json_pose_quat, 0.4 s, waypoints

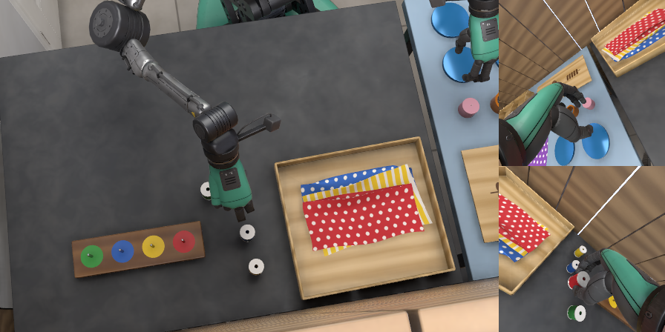R 577 -385 104, 0 0 -100, 97 -22 0, 24, tips 15 27 124, 25 64 125, 6 67 125, -10 42 56, -22 41 51. L 541 174 124, -1 0 -100, -99 17 1, 46, tips 15 -16 124, 24 -77 125, 6 -77 125, -10 -40 66, -21 -39 59. Base. Camera 793 -482 1327, -21 12 -97, 46 89 1
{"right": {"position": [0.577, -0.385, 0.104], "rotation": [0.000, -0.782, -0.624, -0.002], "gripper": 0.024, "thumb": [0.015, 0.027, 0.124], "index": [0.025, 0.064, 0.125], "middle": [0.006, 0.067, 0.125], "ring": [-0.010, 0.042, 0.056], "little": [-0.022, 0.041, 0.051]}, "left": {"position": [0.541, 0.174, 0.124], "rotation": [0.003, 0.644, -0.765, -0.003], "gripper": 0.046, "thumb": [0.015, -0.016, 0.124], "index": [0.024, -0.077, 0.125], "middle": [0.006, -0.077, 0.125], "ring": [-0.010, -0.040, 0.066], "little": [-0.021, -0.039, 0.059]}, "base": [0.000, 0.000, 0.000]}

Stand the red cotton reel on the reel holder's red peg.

{"right": {"position": [0.592, -0.481, 0.107], "rotation": [0.002, -0.825, -0.566, -0.001], "gripper": 0.009, "thumb": [0.017, 0.047, 0.118], "index": [0.023, 0.053, 0.122], "middle": [0.006, 0.057, 0.121], "ring": [-0.010, 0.044, 0.055], "little": [-0.021, 0.041, 0.052]}, "left": {"position": [0.541, 0.173, 0.124]}}
